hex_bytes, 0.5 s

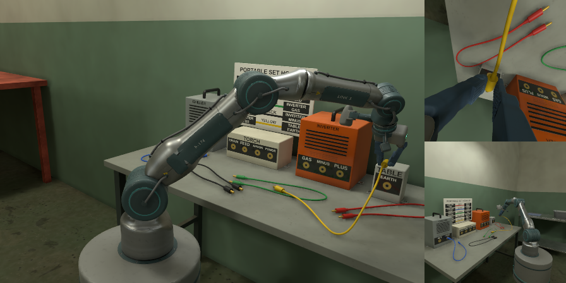R 565 369 1053, 30 86 40, -80 -1 60, 17. Base. Camera 1405, 1 29 96, 100 -2 0

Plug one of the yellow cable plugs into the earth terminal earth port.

8717EACF8800800800FFF800800800
